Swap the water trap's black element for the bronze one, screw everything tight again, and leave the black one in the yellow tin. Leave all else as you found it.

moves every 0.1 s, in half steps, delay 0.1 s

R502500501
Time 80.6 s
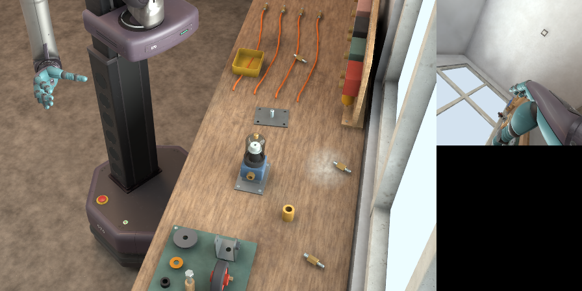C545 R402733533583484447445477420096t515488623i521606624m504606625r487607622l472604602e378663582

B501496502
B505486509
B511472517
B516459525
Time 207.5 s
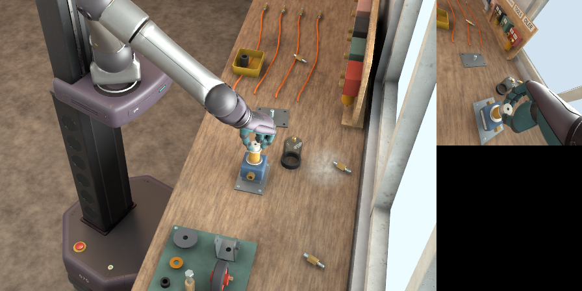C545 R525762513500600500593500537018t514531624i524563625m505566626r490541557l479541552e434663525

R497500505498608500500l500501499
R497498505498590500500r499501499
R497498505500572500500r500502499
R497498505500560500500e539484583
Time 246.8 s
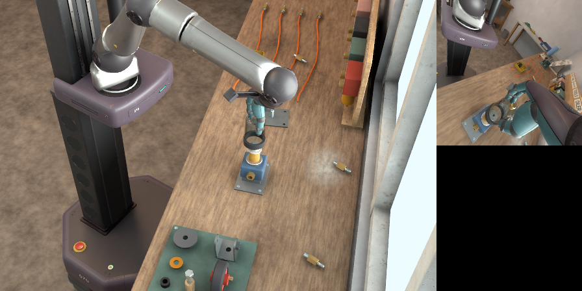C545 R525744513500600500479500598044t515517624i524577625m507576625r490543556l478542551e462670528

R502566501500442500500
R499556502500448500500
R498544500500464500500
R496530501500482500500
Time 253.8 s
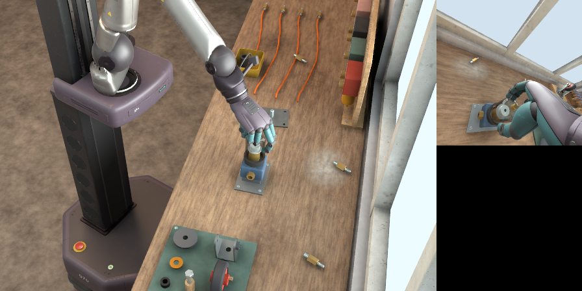C545 R525760513499600501580501440057t515511624i524582625m507582626r490540566l479539559e449651570

R496496499500442498500
R498498500500436500500
R498498500500430500500
R500498500500412500500
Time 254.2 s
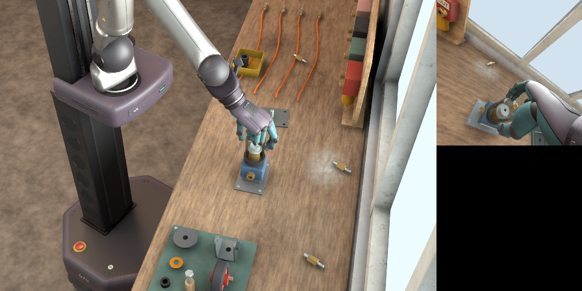C545 R525759513499600500595501470057t515511624i524582625m507582626r490540566l479539559e443651559

R498498499500392498500
R498498499501372498500
R498498499501362498500
R496500499500356500500
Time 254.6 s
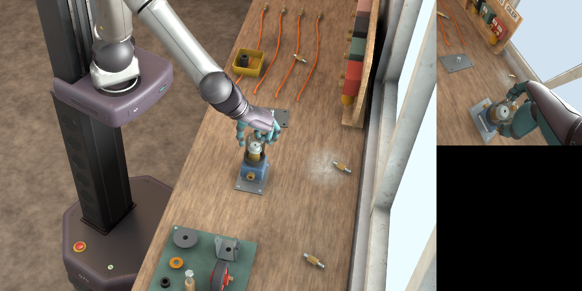C545 R526759513499600500594501533057t515511624i524582625m507582626r490540566l479539559e443654545

R494502499500354500500
R494502499500352502500
R494502499500352502500
R496502499499352502500e587572458
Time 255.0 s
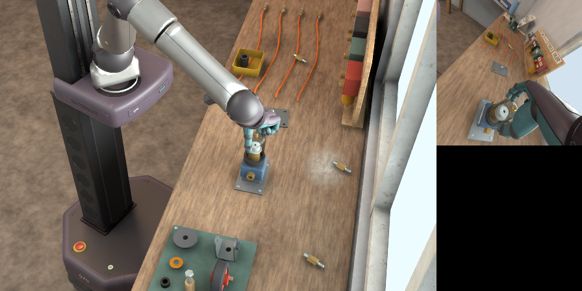C545 R525759513501600500526500596057t515511624i524582625m507582626r490540566l479539559e453668526

R496502499499358502500
R498500500499382502500
R498500500499414502500
R498500500497450503500
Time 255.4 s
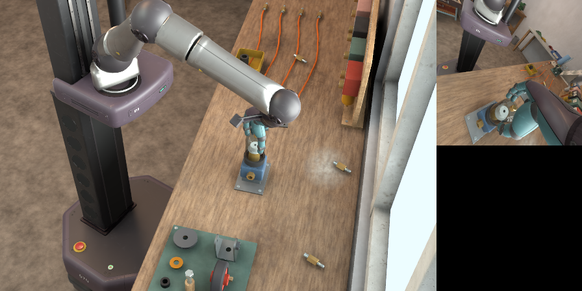C545 R525759513501600501461500592057t515511624i524582625m507582626r490540566l479539559e463675523

hold
hold
hold
hold
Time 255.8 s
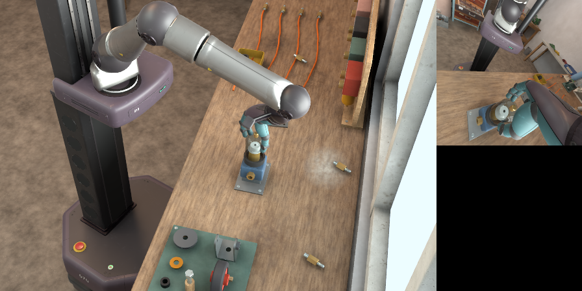C545 R525759513500600500447501585057t515511624i524582625m507582626r490540566l479539559e467677523

R496500501500500500500
Rt500505500i500495500m500495500
hold
R498498500500504500500t500505500i500495500m500494500
R498498500500506500500t500499500i500495500m500494500
R498498500500518500500t500499500i500495500
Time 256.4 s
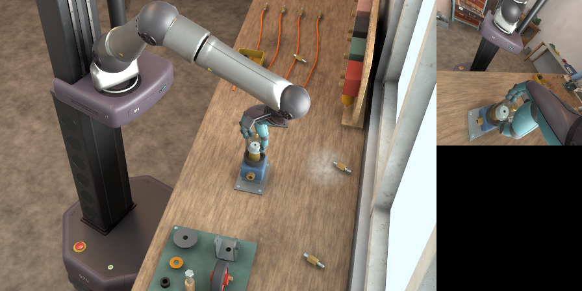C545 R525759513500600500447500585050t515513624i524578625m507577626r490540566l479539559e467677523

R498498500500534500500t501513498i499495499m499494498r500500499l500500499
R498500500500564500500t502528495i499491498m499489496r500500497l500500498
R498500500500600498500t503538490i498486497m499484494l501500497
R498498500500626498500i499485497r500500497
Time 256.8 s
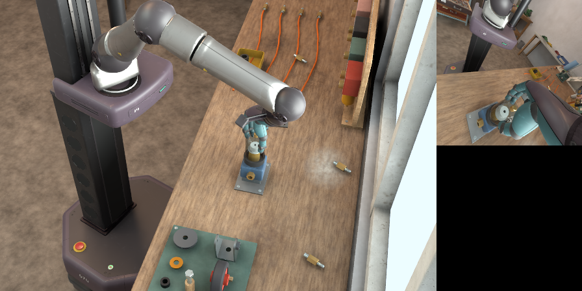C545 R525759513500600499463500593046t515514624i524575625m506575625r490540565l479539558e464676523

R498498500500640498500t503537490i498483496m499481494r500500497l501501497
R500498500502644500500
R500498500501646498500t504534491i498484497m500482495r500500497l500500498
R500498500500646498500t503531492i499486497m500484495r500500497l500500498e441430588
